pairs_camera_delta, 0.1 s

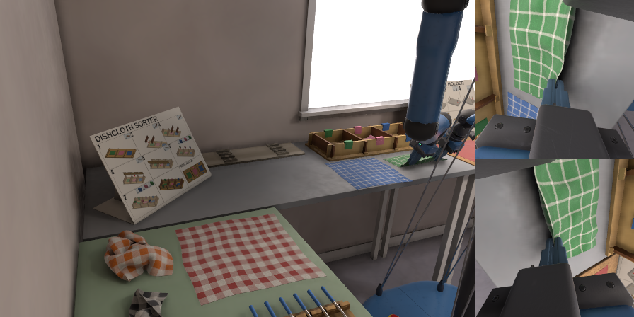R 867 -6 1609, -15 67 73, -30 -73 61, 2. L 737 11 1567, -14 68 72, 30 72 -62, 2. Base. Camera 629, 0 -93 -38

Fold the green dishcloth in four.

R: position x=-1 y=-1 z=+0 grip=+15 | L: position x=+0 y=-1 z=-1 rotation rx=+0.2 ry=-0.7 rz=+0.3 grip=+15 | base forward=+0 left=+0 turn_left=+0.0
